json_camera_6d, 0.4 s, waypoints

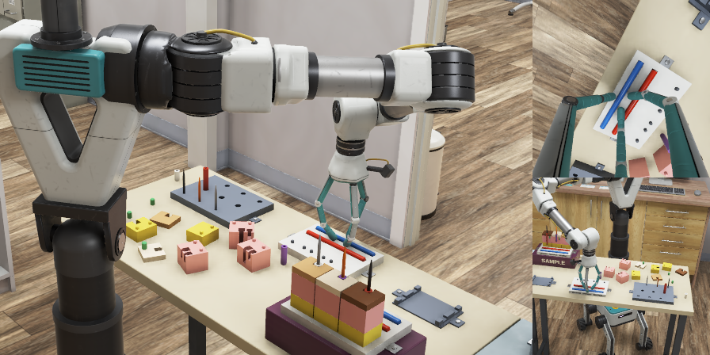R 166 129 1793, -3 91 42, -72 27 -64, 26, tips 0 -19 200, 18 10 199, -17 9 199. Base. Camera 902, 3 -90 -42
{"arm": {"position": [0.166, 0.129, 1.793], "rotation": [0.695, 0.323, -0.642, -0.718, 0.274, -0.640], "gripper": 0.026, "thumb": [0.000, -0.019, 0.200], "index": [0.018, 0.010, 0.199], "middle": [-0.017, 0.009, 0.199]}, "base": [0.000, 0.000, 0.000]}

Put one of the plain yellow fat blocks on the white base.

{"arm": {"position": [0.099, 0.088, 1.783], "rotation": [0.733, 0.306, -0.608, -0.680, 0.294, -0.672], "gripper": 0.024, "thumb": [0.000, -0.019, 0.200], "index": [0.017, 0.010, 0.199], "middle": [-0.016, 0.009, 0.199]}, "base": [0.000, 0.000, 0.000]}
